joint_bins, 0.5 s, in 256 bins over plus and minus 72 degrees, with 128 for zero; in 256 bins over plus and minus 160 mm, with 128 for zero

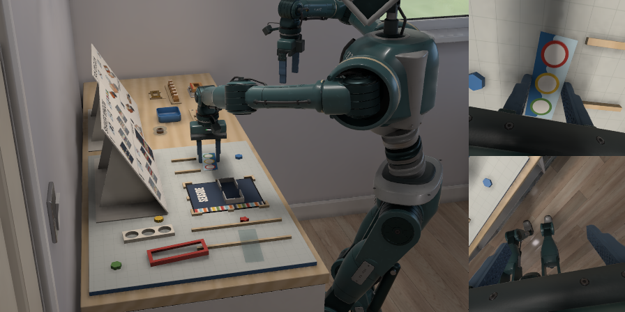R joints 107 52 -88 120 -73 98 -111, 370 -190 258, 0 0 -100, 0 -100 0, 110. L joints 84 5 -106 54 -86 73 -11, 558 30 24, 0 1 -100, 87 49 0, 44. Torso joints 433. Base. Camera -264 1711 871, 37 -84 -41, -92 -39 -2

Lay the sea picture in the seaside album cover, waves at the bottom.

128 128 128 128 128 128 128 255 135 138 129 145 130 132 135 74 128 128 128 128
